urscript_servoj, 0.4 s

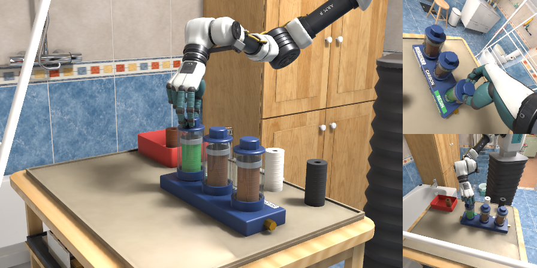R joints 15 49 90 55 -68 -11, 496 -485 989, 0 0 -100, 98 19 0, 31, tips 14 24 124, 24 69 125, 6 70 125, -10 41 57, -21 41 52. Torso joints 447. Base. Camera 1429 112 1244, -83 -50 -25, -52 85 0
servoj([0.2588, 0.8502, 1.5737, 0.9634, -1.1949, -0.1938])
rq_move(173)
set_thumb([0.014, 0.024, 0.124])
set_index([0.024, 0.069, 0.125])
set_middle([0.006, 0.070, 0.125])
set_ring([-0.010, 0.041, 0.057])
set_little([-0.021, 0.041, 0.052])
set_torso([0.447])
set_base([0.000, 0.000, 0.0000])

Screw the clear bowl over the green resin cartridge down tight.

servoj([0.2752, 0.6148, 1.6556, 0.2448, -1.3929, 0.6262])
rq_move(214)
set_thumb([0.018, 0.041, 0.119])
set_index([0.023, 0.059, 0.123])
set_middle([0.006, 0.062, 0.122])
set_ring([-0.010, 0.042, 0.056])
set_little([-0.022, 0.042, 0.051])
set_base([0.000, 0.000, -0.0003])
